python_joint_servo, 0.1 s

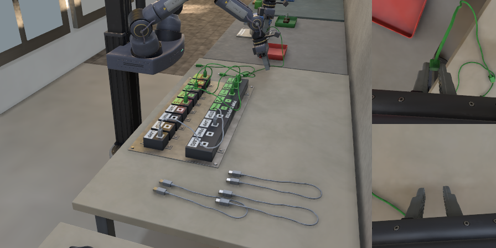R joints -28 65 -23 66 -7 37 18, 666 -46 57, 36 0 -93, 6 -100 3, 30. L joints -9 50 -9 57 -11 79 27, 599 196 167, -9 -3 -100, 36 -93 0, 15. Torso joints 525. Base. Camera 871 -1832 754, -29 81 -50, 94 33 0
right.servo_j([-0.488, 1.142, -0.408, 1.145, -0.123, 0.644, 0.311])
right.gripper.move(0.030)
left.servo_j([-0.156, 0.875, -0.158, 0.996, -0.195, 1.381, 0.474])
left.gripper.move(0.015)
torso.move(0.525)
base.move(0.000, 0.000, 0.000)

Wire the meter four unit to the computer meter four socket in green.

right.servo_j([-0.464, 1.155, -0.349, 1.074, -0.174, 0.850, 0.123])
left.gripper.move(0.000)
